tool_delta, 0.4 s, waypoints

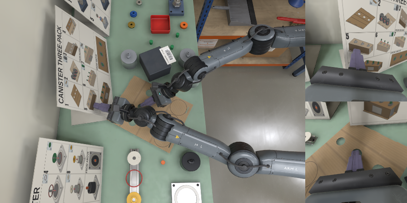R -14 934 300, -73 62 -28, -35 0 94, 0. L -198 833 261, -91 31 27, 28 -1 96, 0. Base. Camera 954, 2 95 32, 100 -3 0

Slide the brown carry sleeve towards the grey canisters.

R487498501500497500505 L502494505501501500500 B500500500
